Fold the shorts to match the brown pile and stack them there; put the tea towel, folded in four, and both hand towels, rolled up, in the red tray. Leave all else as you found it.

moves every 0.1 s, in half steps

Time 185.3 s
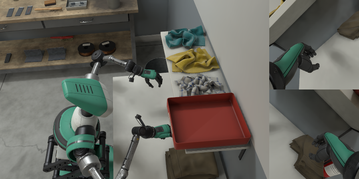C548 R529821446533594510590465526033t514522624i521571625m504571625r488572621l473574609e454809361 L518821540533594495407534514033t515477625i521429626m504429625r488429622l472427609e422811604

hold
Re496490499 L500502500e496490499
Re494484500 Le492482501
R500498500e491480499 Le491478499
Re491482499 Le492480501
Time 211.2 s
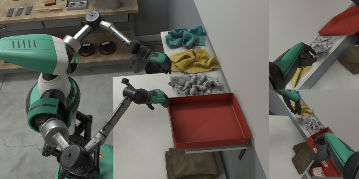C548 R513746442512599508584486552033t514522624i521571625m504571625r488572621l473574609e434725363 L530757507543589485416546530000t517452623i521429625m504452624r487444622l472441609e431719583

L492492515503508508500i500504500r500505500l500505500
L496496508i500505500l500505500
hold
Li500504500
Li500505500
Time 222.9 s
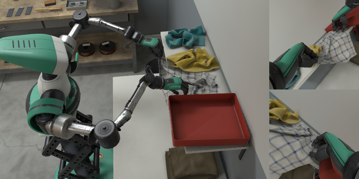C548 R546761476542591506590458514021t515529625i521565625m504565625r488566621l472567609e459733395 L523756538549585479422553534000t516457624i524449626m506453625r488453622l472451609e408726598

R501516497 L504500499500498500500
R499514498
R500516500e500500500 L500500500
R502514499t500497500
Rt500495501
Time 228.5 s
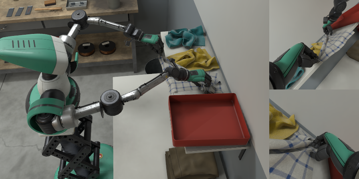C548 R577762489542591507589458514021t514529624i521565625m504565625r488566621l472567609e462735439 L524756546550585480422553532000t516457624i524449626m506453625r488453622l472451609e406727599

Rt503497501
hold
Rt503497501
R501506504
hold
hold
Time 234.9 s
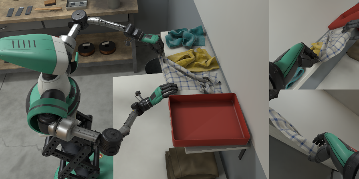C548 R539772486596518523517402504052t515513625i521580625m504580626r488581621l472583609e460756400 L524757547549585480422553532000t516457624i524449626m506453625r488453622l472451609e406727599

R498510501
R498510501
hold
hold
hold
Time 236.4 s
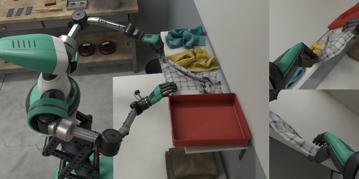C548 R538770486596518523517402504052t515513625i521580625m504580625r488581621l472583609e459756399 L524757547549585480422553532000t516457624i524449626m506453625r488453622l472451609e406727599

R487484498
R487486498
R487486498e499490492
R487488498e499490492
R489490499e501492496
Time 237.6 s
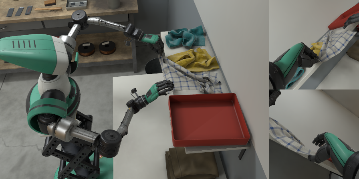C548 R533765486596517523517402504048t515515625i521578625m504578626r488579621l472581609e459754396 L524757547549585480422553532000t516457624i524449626m506453625r488453622l472451609e406727599

R497500499t500505500i500495500m500494500r500495500l500495500
R496502499t500505500i500495500m500494500r500495500l500495500
Rt500505500i500495500m500494500r500495500l500495500
R498502501t499506500i500495500m500494500r500495500l500495500
R498500501t499506500i500495500m500494500r500495500l500495500
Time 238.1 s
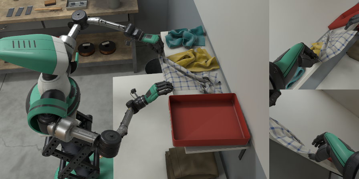C548 R532766485596518523517402504032t515522625i521570625m504569626r488571621l473573609e459754396 L524757547549585480422553532000t516457624i524449626m506453625r488453622l472451609e406727599

R497502499t500506500i500495500m500494500r500496500l500495500
R497500499t500507500i500495500m500494500r500496500l500495500
R497500499t500506500i500495500m500494500r500496500l500495500
Rt500506500i500495500m500494500r500496500l500495500
Rt500507500i500495500m500494500r500496500l500495500
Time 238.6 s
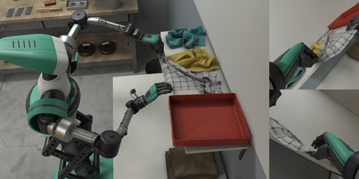C548 R532766485596518523517402504014t515531625i521563626m504559626r488565621l473565609e459754395 L524757547549585480422553532000t516457624i524449626m506453625r488453622l472451609e406727599

Rt500506500i500494500m500494500r500496500l500495500
Rt500507500i500494500m500494500r500496500l500495500
Rt500507499i500494499m500494499r500496500l500495500
Rt500507499i500494499m500494499r500496500l500495500
Rt500507499i500495500m500494499r500495500l500495500
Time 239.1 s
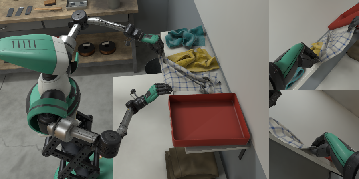C548 R532766485596518523517402504000t515540625i521555625m504551626r488559621l473558609e459754395 L524757547549585480422553532000t516457624i524449626m506453625r488453622l472451609e406727599

Ri500495500r500495500l500495500
Rt500502499i500494499r500495500l500495500
Rt500505499i500496499m500497499r500494500l500494500
Rt501516494i499492497m500495497r500493500
Rt502527489i498487494m501492496
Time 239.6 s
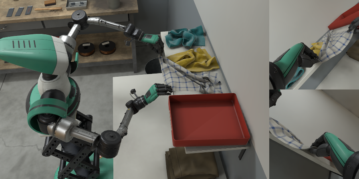C548 R532766485596517523517402504000t515539626i522553626m504549626r488550622l472550610e459754395 L524757547549585480422553532000t516457624i524449626m506453625r488453622l472451609e406727599

Rt504533484i498483492m501490494
hold
hold
hold
Rt506531485
hold
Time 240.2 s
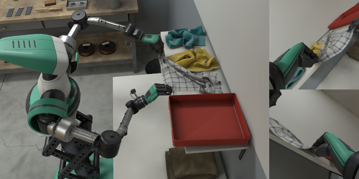C548 R532766485596518523517402504000t513541625i517554626m502549626r488547621l473549609e459754395 L524757547549585480422553532000t516457624i524449626m506453625r488453622l472451609e406727599

R500494500499500503500 L499496498
R497486499498498507500 L499492498
R492476496496498514500 L499486496500498500500
R489466491496498520500 L497480492
R486460490496498525500 L496476489500498500500
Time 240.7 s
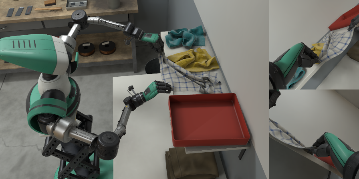C548 R530761484593529524529404507000t513541625i517554626m502549626r488547621l473549609e458750391 L524753546550585481421553531000t516457624i524449626m506453625r488453622l472451609e406726599

R486458490494498525500e490456470 L496474489
R486456490494496525500e488452472 L496474489500498500500
R488458489494496525500e487454473 L497474491
R489458487492496526500 L494474489499496498500
R489458487492496526500 L492474488499494498500
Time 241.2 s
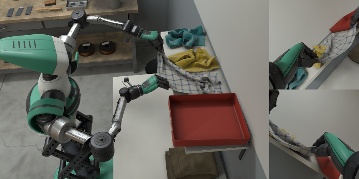C548 R527751481582552524550415515000t513541625i517554626m502549626r488547621l473549609e455739383 L523747543551584482421554529000t516457624i524449626m506453625r488453622l472451609e406725599

R489456485491496524500 L489472487499494498500
R488458483491494524500 L489472487499496498500
R489458480494494525500 L487472487499494496500
R489458480494494525500e477454482 L484472484499494496500
R489458479492494526500e475452483 L482470485499494498500
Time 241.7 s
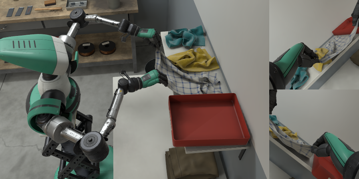C548 R523740476567571523566429524000t513542625i517554626m502549626r488547621l473549609e449727377 L520739539554583484421556524000t516457624i524448626m506453625r488453622l472451609e405723599

R486458477492494526500m503491495e474452486 L480470484499494498500
R482458477491496524500e477462487 L477470482500496500500
R477456476491496524500e478466491 L475466481501496504500
R469456477493498523500e476464491 L468462479504498511500
R458456474493500523500e475468489 L456458477504498518500
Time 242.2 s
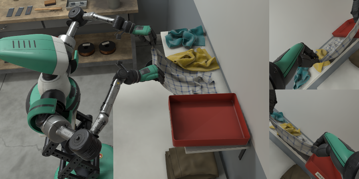C548 R516730470549585519579447531000t513542625i517554626m503549626r488547621l473549609e442717374 L513730534550586487417552522000t516457624i524448626m506453625r488453622l472451609e404720598

R454458476493500522500 L454458476505500520500
R459468480493498517500 L459468480506500517500
R475482487496500512500 L473478488504500511500
R490492495
L500498500
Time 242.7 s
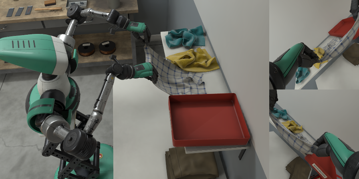C548 R508724466539591516584458533000t513542625i517554626m503550626r488547621l473549609e439713372 L505724531541591489412542523000t516457624i524449626m506453625r488453622l472451609e404715597

hold
hold
hold
hold
hold
hold
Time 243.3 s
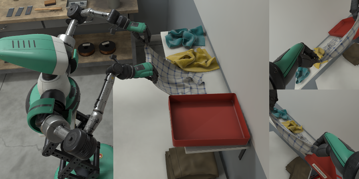C548 R508724466539591516584458533000t513542625i517554626m503550626r488547621l473549609e439713372 L505724531541591489412542523000t516457624i524449626m506453625r488453622l472451609e404715596

hold
B495500500
B483500500
B468500500
B456500499
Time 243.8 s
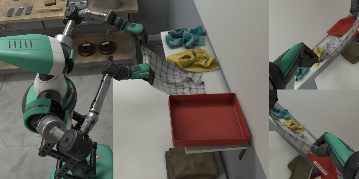C548 R502725466538591516585458533000t513542625i517554626m503550626r488547621l473549609e432713372 L498726530540591489412541523000t516457624i524449626m506453625r488453622l472451609e397715596

B448500499
B446500500
B450500500
B460500499
B474500500
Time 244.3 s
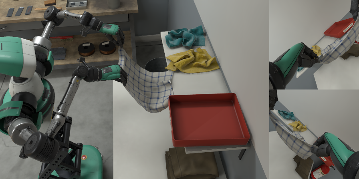C548 R473723464540590516584457533000t513542625i517554626m503550626r488547621l473549609e405713370 L470724528541590489413543523000t516457624i524449626m506453625r488453622l472451609e371715594

B488501500
B494505500
B493511500
B487518500
B482525499
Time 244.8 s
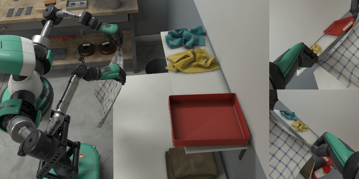C548 R471725467539591516585458533000t513542625i517554626m503550626r488547621l473549609e399713374 L468725531540591489412541523000t516457624i524449626m506453625r488453622l472451609e365715598

B479531499
B477534499
B475535500
B475535500
B477534499
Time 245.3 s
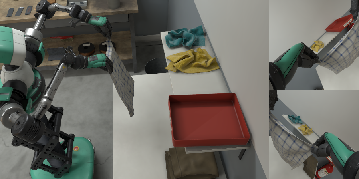C548 R454724487539591516585458533000t513542625i517554626m503550626r488547621l473549609e385713391 L451725551541591489412542524000t516457624i524449626m506453625r488453622l472451609e351715616

B479531499
B482526500
B486520500
B491513499
B496506500
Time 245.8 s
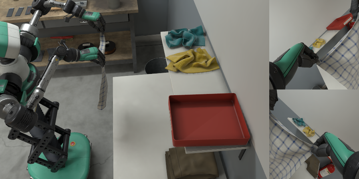C548 R445724498540591515584457533000t513542625i517554626m503550626r488547621l473549609e376713403 L442724562541591488413543524000t516457624i524449626m506453625r488453622l472451609e343715628

hold
hold
hold
hold
hold
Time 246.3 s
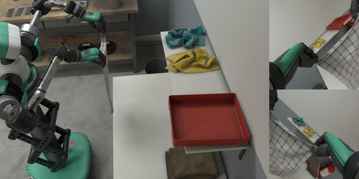C548 R446724497539591516585458533000t513542625i517554626m503550626r488547621l473549609e376713403 L443724561541591489412542524000t516457624i524449626m506453625r488453622l472451609e342715628

hold
hold
hold
hold
hold
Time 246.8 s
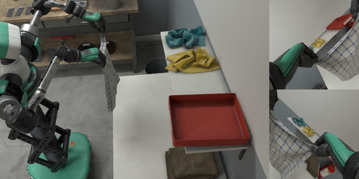C548 R446724497539591516585458533000t513542625i517554626m503550626r488547621l473549609e376713403 L443724561541591489412542524000t516457624i524449626m506453625r488453622l472451609e342715628

hold
hold
hold
hold
hold
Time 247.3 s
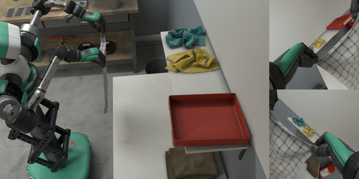C548 R446724497539591516585458533000t513542625i517554626m503550626r488547621l473549609e376713403 L443724561541591489412542524000t516457624i524449626m506453625r488453622l472451609e342715628

hold
hold
hold
hold
hold
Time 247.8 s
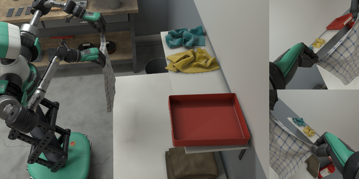C548 R446724497539591516585458533000t513542625i517554626m503550626r488547621l473549609e376713403 L443724561541591489412542524000t516457624i524449626m506453625r488453622l472451609e342715628

hold
hold
hold
hold
hold
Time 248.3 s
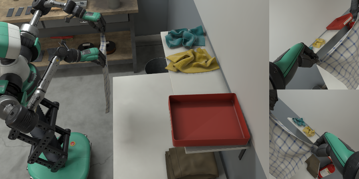C548 R446724497539591516585458533000t513542625i517554626m503550626r488547621l473549609e376713403 L443724561541591489412542524000t516457624i524449626m506453625r488453622l472451609e342715628

hold
hold
hold
hold
hold
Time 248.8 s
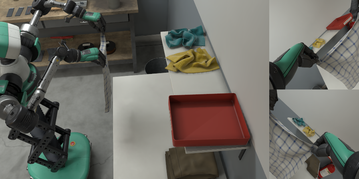C548 R446724497539591516585458533000t513542625i517554626m503550626r488547621l473549609e376713403 L443724561541591489412542524000t516457624i524449626m506453625r488453622l472451609e342715628

hold
hold
hold
hold
hold
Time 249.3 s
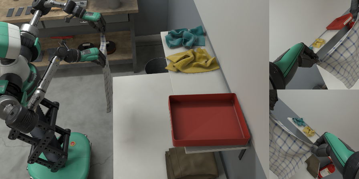C548 R446724497539591516585458533000t513542625i517554626m503550626r488547621l473549609e376713403 L443724561541591489412542524000t516457624i524449626m506453625r488453622l472451609e342715628

hold
hold
hold
hold
hold
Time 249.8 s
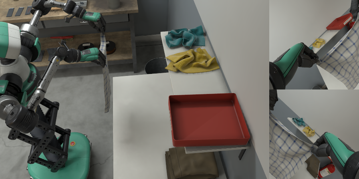C548 R446724497539591516585458533000t513542625i517554626m503550626r488547621l473549609e376713403 L443724561541591489412542524000t516457624i524449626m506453625r488453622l472451609e342715628

hold
hold
hold
hold
hold
